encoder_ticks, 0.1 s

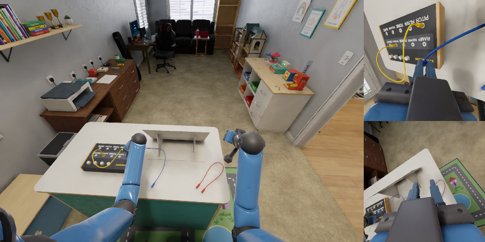R joints -2 14 132 0 -102 22, 555 -200 364, 71 2 -71, -24 -93 -27, 30. L joints 4 20 83 -29 -92 -27, 572 362 140, 13 50 -86, -28 -81 -51, 11. Torso joints 792. Base. Camera 92 5 887, 74 4 -67, 6 -100 0
2027,2210,3545,2048,893,2300,30,2097,2277,2989,1716,1002,1741,11,792,0,0,2048

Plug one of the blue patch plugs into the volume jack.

2027,2210,3545,2047,893,2300,30,2131,2276,3007,1729,1044,1804,0,792,0,0,2048
